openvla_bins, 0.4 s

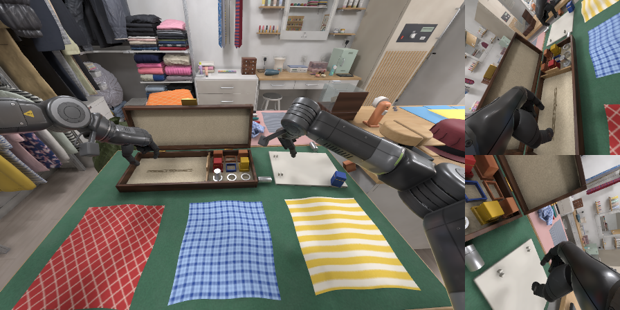R 212 -17 581, 44 66 61, -23 -58 78, 23, tips 15 21 124, 15 73 126, 7 43 74, -10 40 66, -21 39 60. L -286 14 513, -11 66 74, -79 39 -47, 26, tips 15 -19 124, 15 -75 125, 6 -43 74, -10 -40 66, -21 -39 59. Base. Head -3 30. Camera 1269, 1 -77 -64

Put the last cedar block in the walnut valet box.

194 122 139 136 163 116 62 128 128 128 128 128 128 128 128 128 128 128 128 128 128 128 128 128 128 128 128 128 68 128 128 128 128 128 128 128 128 128 128 128 128 128 128 128 128 128 128 128 128
